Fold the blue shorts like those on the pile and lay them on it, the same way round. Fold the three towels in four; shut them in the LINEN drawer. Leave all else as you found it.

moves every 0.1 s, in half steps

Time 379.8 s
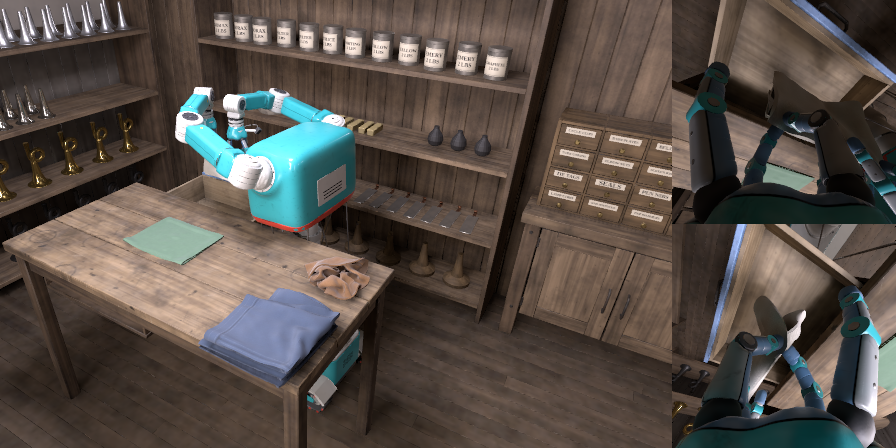C530 R406695730500600500428500431001t500491620i575500622m500506619r424500622e443656791 L372695753500600500572500569002t500507621i575500622m500492621r424500622e373651681

B499421481
B500419486
B500418479
B499420457
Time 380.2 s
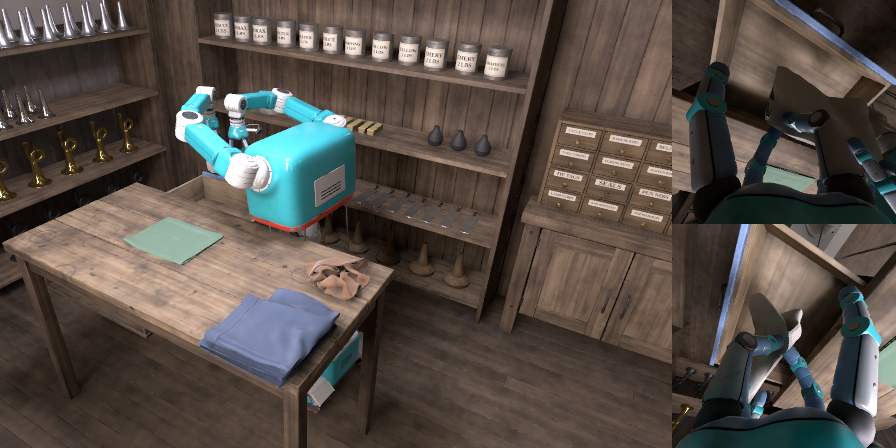C530 R407695731500600500426500433001t500491620i575500622m500506619r424500622e445656791 L373695755500600500574500567002t500507621i575500622m500492621r424500622e373651683

R506496503 B502419453
B505418461
B510417497
L493498496t500480485
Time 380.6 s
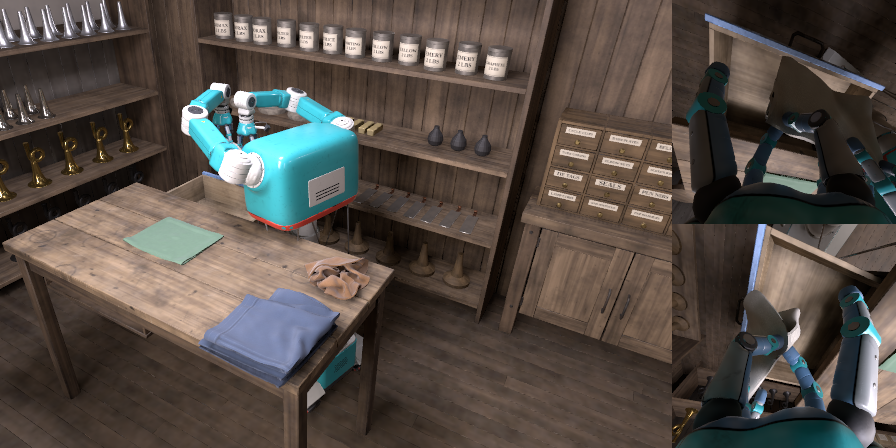C530 R413695741500600499418500443001t500491620i575500622m500506619r424500622e459656795 L383696769500600499582501557002t500507621i575500622m500492621r424500622e373651697

hold
R506496495 L504494496
R499498496
hold
